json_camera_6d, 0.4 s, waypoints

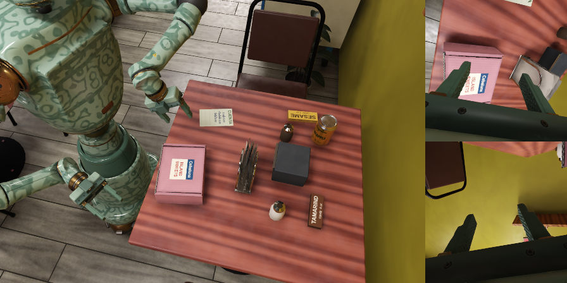R -326 211 1019, 81 55 -23, 59 -67 45, 66. L -118 -86 1095, 40 52 75, 91 -18 -37, 77. Base. Camera 1910, 0 -55 -83
{"right": {"position": [-0.326, 0.211, 1.019], "rotation": [-0.092, 0.502, 0.860, 0.586, -0.671, 0.454], "gripper": 0.066}, "left": {"position": [-0.118, -0.086, 1.095], "rotation": [0.058, -0.833, 0.549, 0.913, -0.178, -0.366], "gripper": 0.077}, "base": [0.000, 0.000, 0.000]}

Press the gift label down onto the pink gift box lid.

{"done": true}
